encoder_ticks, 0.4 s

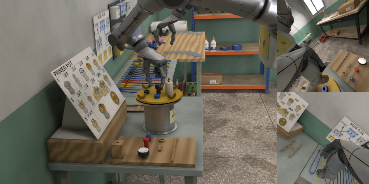R joints 71 95 -71 114 -105 52 -136, 563 -371 302, 1 0 -100, 100 1 1, 44, tips 14 20 134, 26 81 135, 7 81 136, -11 44 71. L joints 106 37 -127 76 -40 90 14, 552 149 244, -3 1 -100, 93 -36 -3, 18, tips 15 -27 134, 16 -75 136, 7 -47 80, -11 -43 72. Torso joints 811. Base. Camera 365 1463 687, 18 -92 -34, -98 -17 -6
2851,3130,1243,3345,855,2642,502,44,14,20,134,26,81,135,7,81,136,-11,44,71,3258,2465,608,2918,1594,3076,2208,18,15,-27,134,16,-75,136,7,-47,80,-11,-43,72,811,0,0,2048

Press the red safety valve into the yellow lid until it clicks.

2851,3131,1243,3345,856,2642,500,45,14,21,134,26,81,135,7,81,136,-11,44,71,3141,2531,624,2847,1641,3032,2326,18,14,-27,135,16,-75,136,7,-47,80,-11,-44,71,811,0,0,2048
